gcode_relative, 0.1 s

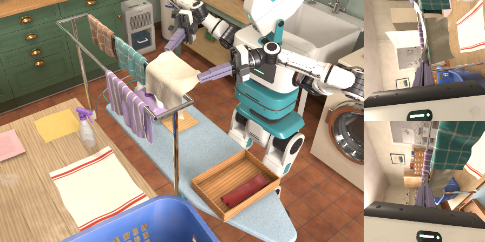R 509 -138 1383, 92 35 -19, -20 2 -98, 1. L 540 77 1376, 90 -38 -19, -20 1 -98, 2. Base. Camera 1276 843 2102, -49 -58 -66, -76 65 -1

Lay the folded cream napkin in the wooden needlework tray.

T1 G91 G1 X-3.7 Y0.3 Z-10.5 A0.0 B0.3 C0.0 S0.0
T2 G91 G1 X-3.4 Y0.3 Z-8.9 A0.0 B0.0 C0.0 S2.9
